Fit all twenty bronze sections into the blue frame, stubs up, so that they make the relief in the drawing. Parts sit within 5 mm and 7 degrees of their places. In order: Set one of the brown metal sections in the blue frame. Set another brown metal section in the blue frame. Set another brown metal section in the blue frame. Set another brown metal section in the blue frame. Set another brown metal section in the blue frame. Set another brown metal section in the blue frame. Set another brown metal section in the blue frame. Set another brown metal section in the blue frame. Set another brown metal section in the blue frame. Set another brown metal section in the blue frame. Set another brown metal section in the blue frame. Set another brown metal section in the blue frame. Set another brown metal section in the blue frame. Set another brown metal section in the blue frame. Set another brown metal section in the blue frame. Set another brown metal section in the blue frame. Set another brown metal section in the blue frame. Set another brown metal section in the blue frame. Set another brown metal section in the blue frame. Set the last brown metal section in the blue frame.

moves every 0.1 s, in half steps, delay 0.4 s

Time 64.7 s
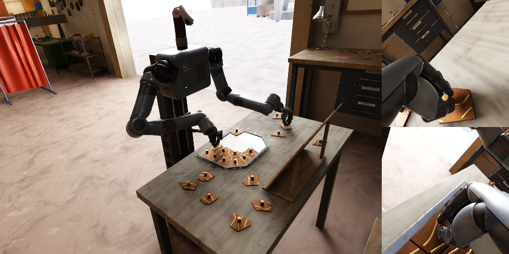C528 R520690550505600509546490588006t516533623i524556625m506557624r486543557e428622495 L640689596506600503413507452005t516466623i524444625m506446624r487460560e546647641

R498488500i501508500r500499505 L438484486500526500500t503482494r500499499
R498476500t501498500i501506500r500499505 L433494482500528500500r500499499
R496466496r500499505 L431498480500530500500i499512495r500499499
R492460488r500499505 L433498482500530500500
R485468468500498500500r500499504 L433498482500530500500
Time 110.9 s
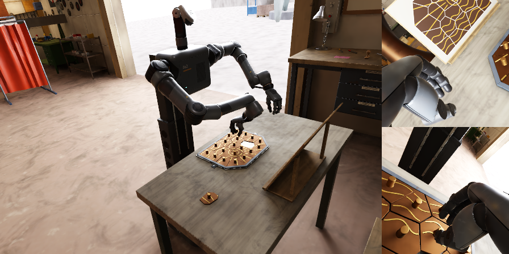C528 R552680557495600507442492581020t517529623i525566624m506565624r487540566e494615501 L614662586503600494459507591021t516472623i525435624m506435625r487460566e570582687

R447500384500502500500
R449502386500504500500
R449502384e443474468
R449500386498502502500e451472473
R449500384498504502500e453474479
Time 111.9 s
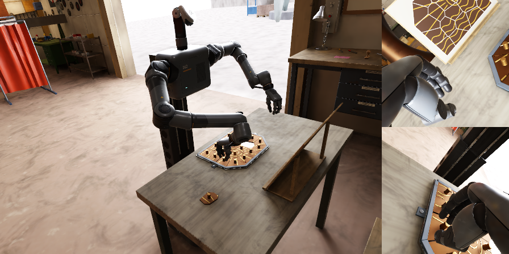C528 R525680496496600507447492585020t517529623i525566624m506565624r487540567e461603480 L614662586503600494459507591021t516472623i525435624m506435625r487460566e570582687

R449504388
R453506395498502502500
R463512415498502500500
R474516439498502500500
R485514464
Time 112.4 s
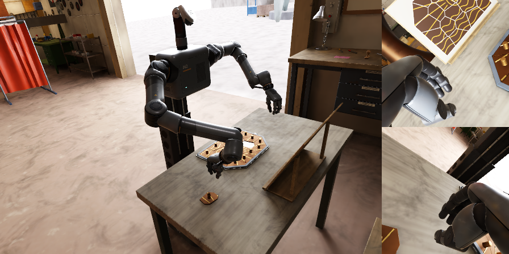C528 R510680464497600507450492586020t517529623i525566624m506565624r487540567e456600478 L614662586503600494459507591021t516472623i525435624m506435625r487460566e570582687

R494512484
R498506494
hold
R500500500
hold
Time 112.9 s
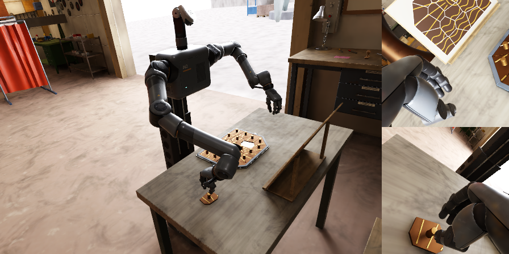C528 R504684449497600507451493587020t517529623i525566624m506565624r487540567e461601479 L614662586503600494459507591021t516472623i525435624m506435625r487460566e570582687

R500502500
R500516500
R500528500t500502500i500498500m500498500
R500530500t500504500i500496500m500496500
R500524500t500504500e518506505
R500518500t500504500i500496500m500496500
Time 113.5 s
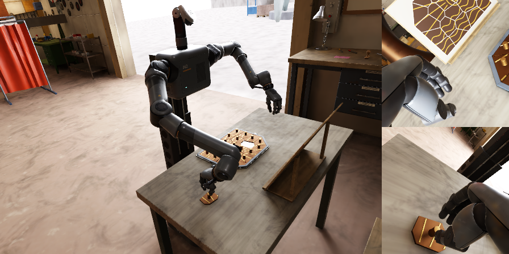C528 R503685449497600506451493587020t517529623i525566624m506565624r487540567e462602479 L614662586503600494459507591021t516472623i525435624m506435625r487460566e570582687

R500510500t500504500i500496500m500496500
Rt500501500i500496500m500496500
Rt500499500i500496500m500496500
Ri500501500m500496500
Rt500499500i500501500m500496500
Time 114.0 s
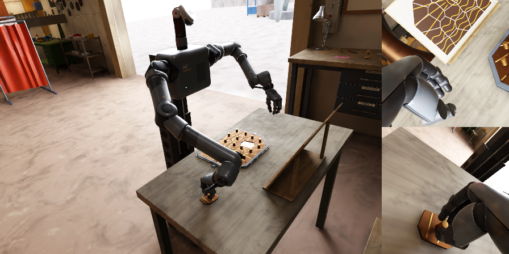C528 R504691449497600506451493587010t517533624i525560624m506560624r487540567e466605481 L614662586503600494459507591021t516472623i525435624m506435625r487460566e570582687

Rt500504499i500498499m500500499
Rt501510497i500494498m500498498r500500498
R500500500t501509498r500500497
R500498500t501509498i500495499m500496499r500500497
R500486502t501510497i499494498m500495498r500500497
R504470506500502500500t501511496i499493498r500500497
R511454518500508500500t501512497i499492498m500495498r500500497
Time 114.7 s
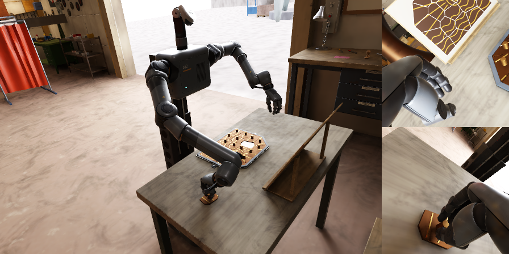C528 R503691449497600506451493587006t517534623i525558624m506556624r487540566e466605481 L614662586503600494459507591021t516472623i525435624m506435625r487460566e570582687

R523444535500514500500r500500497
R536452559500524500500t502513496i499491497r500500497
R550470582502532500500t502515494m500494497e468488495
R561486598502538500500t502517494i499490496m500493497r500501498e478496497
R569494606502542500500
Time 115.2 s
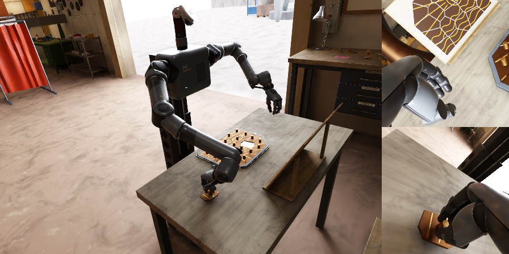C528 R505684452497600506455493589005t516535623i524558625m506554624r487540561e459600478 L614662586503600494459507591021t516472623i525435624m506435625r487460566e570582687

R571498610502544500500r500501499
R573498612502544498500r500501499
R573498612500544498500e494514506
R571498610500544498500e500512504
R571498610502544498500e504516506
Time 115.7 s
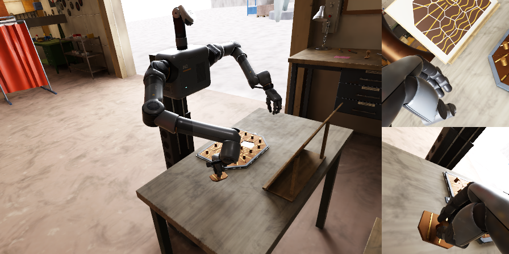C528 R521679476498600506486493599004t516535623i524557625m506554624r487541557e453601478 L614662586503600494459507591021t516472623i525435624m506435625r487460566e570582687

R571498612502544498500e512520508
R571500610500544498500
R571500610500544498500
R571498610500544498500
R571498608500544498500
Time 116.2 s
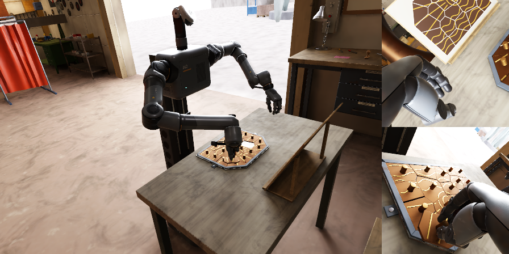C528 R540679506501600506527494596004t516535623i524557625m506554624r487542557e454605480 L614662586503600494459507591021t516472623i525435624m506435625r487460566e570582687

R567504602500540498500
R557512590500534496500
R542522565500526496500
R527530545500516498500
R515530522500508498500
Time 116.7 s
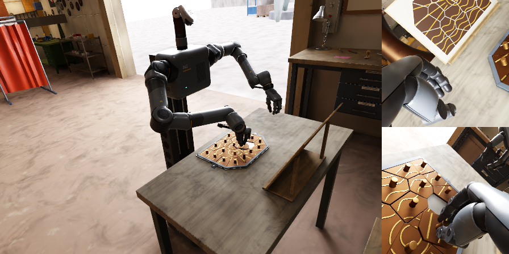C528 R559679536503600505563494577004t516535623i524557625m506554624r487542557e464614486 L614662586503600494459507591021t516472623i525435624m506435625r487460566e570582687

R506524508
R502512500
R500504500
hold
hold
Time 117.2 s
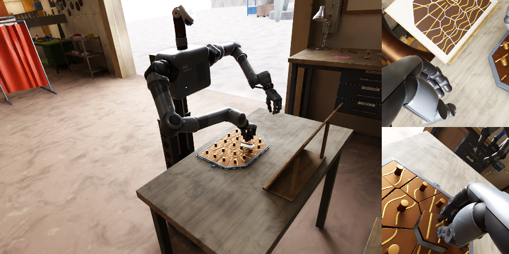C528 R567686549504600505575493565004t516535623i524557625m506554624r487542557e469623494 L614662586503600494459507591021t516472623i525435624m506435625r487460566e570582687

R498498498502508496500
R498498496504516494500
R496500498
R498502500
R500504500
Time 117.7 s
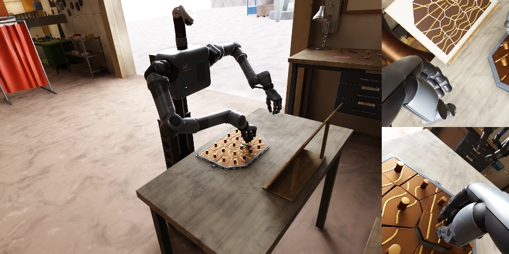C528 R568687549505600505576493565004t516535623i524557625m506554624r487542557e467624494 L614662586503600494459507591021t516472623i525435624m506435625r487460566e570582687

R500506500t503517494i499489496m500495497r500501500
R500506500
R500506500
R498506500
hold
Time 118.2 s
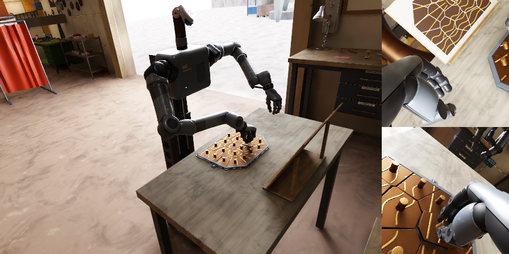C528 R567688548508599506579490560004t516535623i524557625m506554624r487542557e465626495 L614662586503600494459507591021t516472623i525435624m506435625r487460566e570582687

R500502500
hold
hold
hold
Rt501509497i500494498m500498499
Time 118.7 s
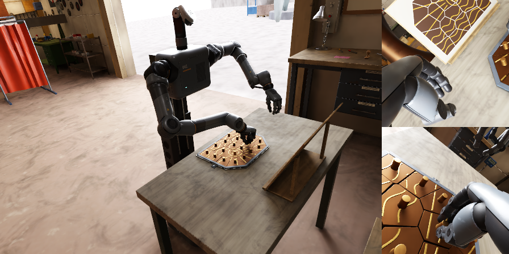C528 R567690548508599506579490560004t517535623i524557625m506554624r486543557e465627496 L614662586503600494459507591021t516472623i525435624m506435625r487460566e570582687

Rt500499500i500499500m500499500
Ri500501500m500501500
R500498500t500499500i500502500m500502500
Rt500499500i500502500m500503500
R500496500t500498500i500503500m500503500
R500488500t500494500i501506500m500508500r500499504
R498480500r500499505
R496470496500502500500t500498500i500503500r500499505
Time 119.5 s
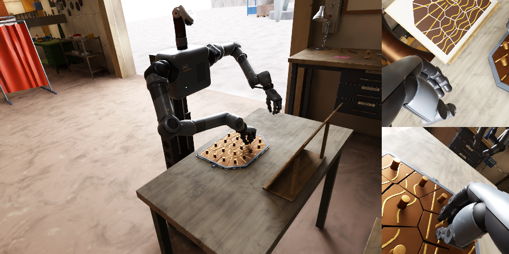C528 R567689548508599506579490560009t516532624i525560625m506556624r486543557e465627496 L614662586503600494459507591021t516472623i525435624m506435625r487460566e570582687

R492462490r500499505
R479466475500506502500r500499505
R461480457500510502500m500501501r500499504
R442492434500514500500
R428494416500518500500
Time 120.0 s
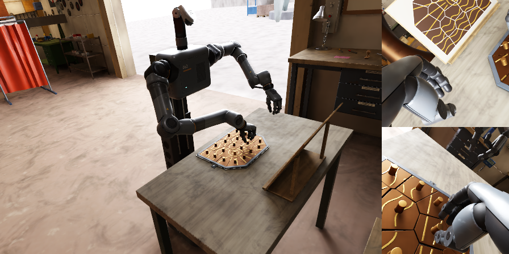C528 R567683547508599506580490559020t516528624i525565625m506564624r487541563e464625494 L614662586503600494459507591021t516472623i525435624m506435625r487460566e570582687

R419484408500520502500
R417468403498520502500
R417458401498520502500
R417454403500520504500
R419454408500520504500
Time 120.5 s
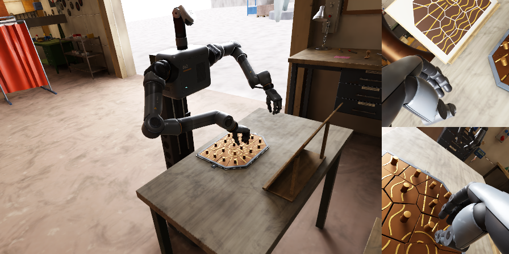C528 R550678529508600505588490547020t516528624i525565625m506565625r487540567e442618488 L614662586503600494459507591021t516472623i525435624m506435625r487460566e570582687

R425456414500518502500
R438464426500516502500
R456474447500512502500
R475484467
R488494486500502502500
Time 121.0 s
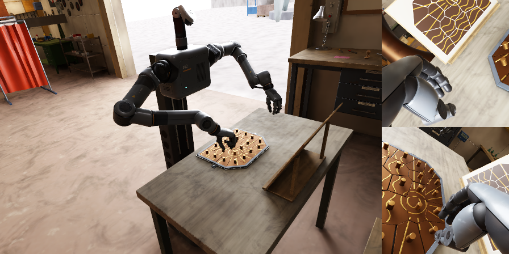C528 R528666503508600502595492530020t516528624i525565625m506565625r487540567e417593485 L614662586503600494459507591021t516472623i525435624m506435625r487460566e570582687

R496498494
hold
hold
hold
hold
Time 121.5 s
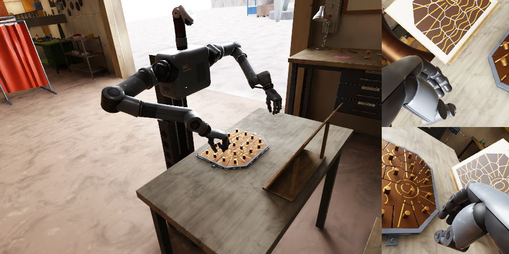C528 R521662495507600502597493525020t516528624i525565625m506565625r487540567e412582486 L614662586503600494459507591021t516472623i525435624m506435625r487460566e570582687

hold
hold
hold
hold
hold
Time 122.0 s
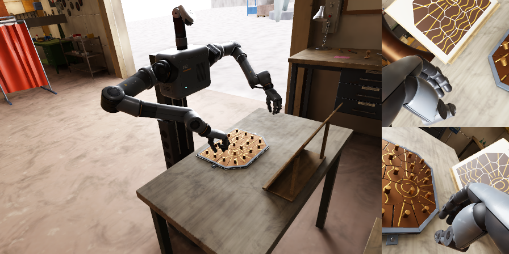C528 R521662495506600502597493525020t516528624i525565625m506565625r487540567e413582486 L614662586503600494459507591021t516472623i525435624m506435625r487460566e570582687

hold
hold
hold
hold
hold
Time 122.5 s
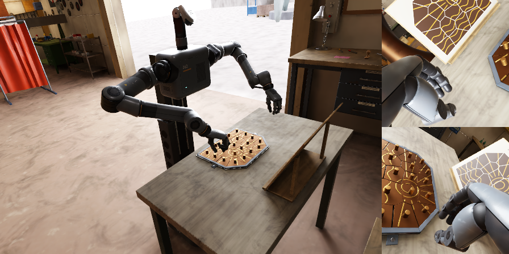C528 R521662495506600502597493525020t516528624i525565625m506565625r487540567e413582486 L614662586503600494459507591021t516472623i525435624m506435625r487460566e570582687

done
